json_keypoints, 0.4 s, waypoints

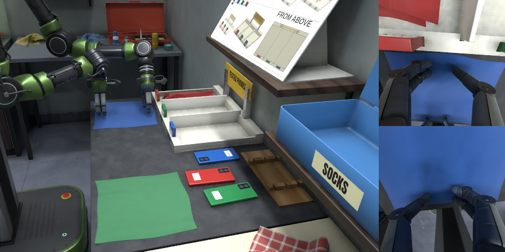R 367 8 24, 0 -3 -100, -7 -100 3, 38, tips 0 -28 146, 12 27 147, -12 27 147. L 560 -4 22, 0 3 -100, -6 -100 -3, 38, tips 0 28 146, 12 -27 147, -12 -27 147. Base. Camera 341 -1289 625, 27 84 -47, 96 -29 3
{"right": {"points": [366.9, 11.4, 143.5, 368.6, 37.0, 22.7, 364.8, -20.9, 24.3], "thumb": [0.0, -28.3, 145.8], "index": [11.5, 26.9, 146.8], "middle": [-11.5, 26.9, 146.8]}, "left": {"points": [560.1, -7.1, 141.6, 558.0, -32.6, 20.9, 561.6, 25.2, 22.5], "thumb": [0.0, 28.2, 145.5], "index": [11.5, -27.1, 146.7], "middle": [-11.5, -26.7, 147.0]}, "base": [0.0, 0.0, 0.000]}

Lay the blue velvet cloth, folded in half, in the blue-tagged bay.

{"right": {"points": [366.7, 11.4, 136.8, 368.4, 37.0, 16.0, 364.6, -20.8, 17.6], "thumb": [0.0, -28.4, 145.7], "index": [11.5, 27.0, 146.7], "middle": [-11.5, 26.9, 146.7]}, "left": {"points": [559.6, -7.0, 135.7, 557.7, -32.8, 14.9, 561.3, 25.3, 16.5], "thumb": [0.0, 28.6, 145.4], "index": [11.5, -27.2, 146.6], "middle": [-11.5, -26.8, 146.9]}, "base": [0.0, 0.1, 0.000]}
